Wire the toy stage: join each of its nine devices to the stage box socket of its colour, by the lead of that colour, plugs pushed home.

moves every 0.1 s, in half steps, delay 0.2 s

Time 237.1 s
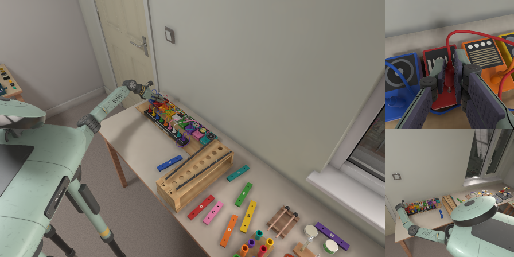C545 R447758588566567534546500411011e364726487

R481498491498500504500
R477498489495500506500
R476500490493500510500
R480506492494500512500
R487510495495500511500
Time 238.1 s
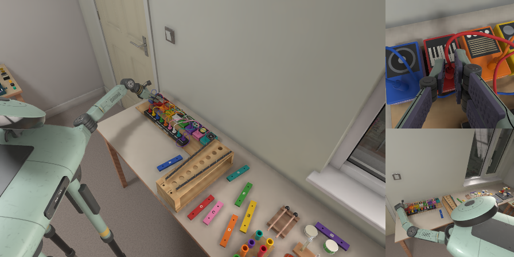C545 R443757585562571532546500411011e360724487

R498542501
R498542501
hold
hold
R498522501
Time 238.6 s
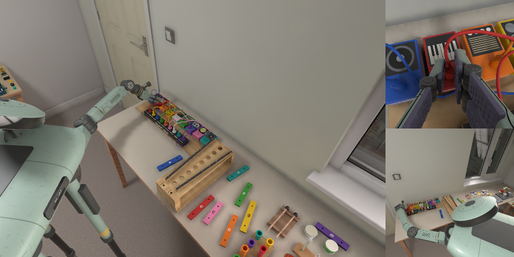C545 R443759585563570533546500411011e360726487

R500514500
R500506500
R500502500498500504511
hold
hold
R500498500
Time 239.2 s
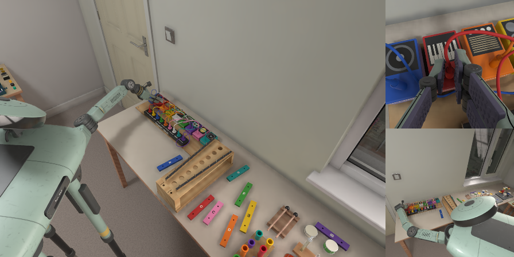C545 R442759585562572532546500411014e360725487

hold
hold
hold
R491484494
R478466486
R461448474
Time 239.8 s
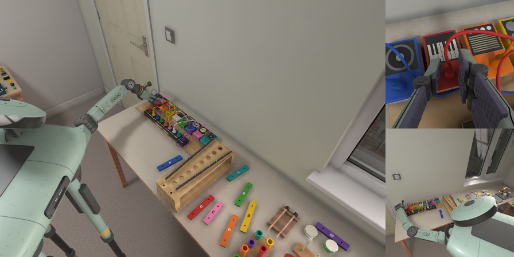C545 R442759585561572532546500411022e361725487

R453440462
R443434455e427496484
R439432450
R434434446
R433436445
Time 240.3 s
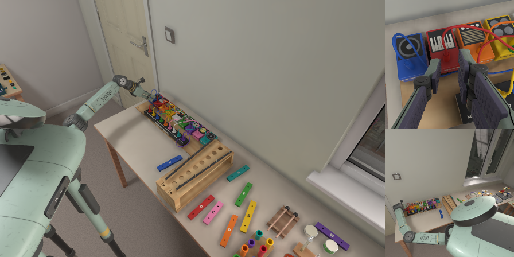C545 R432745578561572532546501411022e346723485

R434438442
R436440442
R439444445
R445452451
R458464461
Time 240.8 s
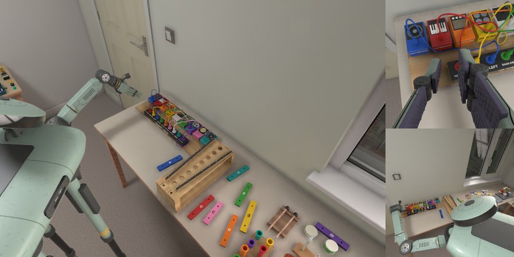C545 R415729563561572533546501411022e326720477

R471474474
R485486486
hold
hold
hold
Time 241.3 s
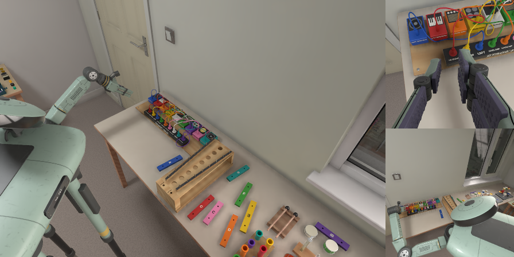C545 R405720554561572532546500411022e317718472

hold
hold
hold
hold
hold
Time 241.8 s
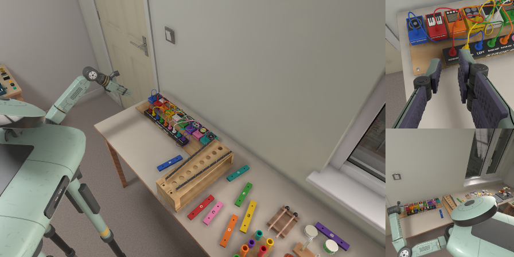C545 R405720554562572532546500411022e317718472

hold
hold
hold
hold
hold
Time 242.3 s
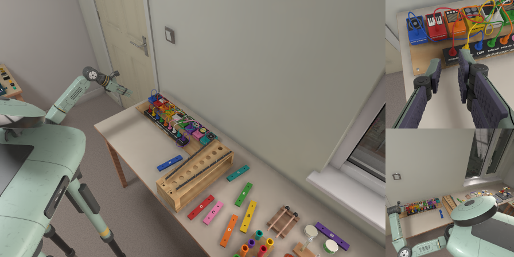C545 R405720554562572532546500411022e317718472

done
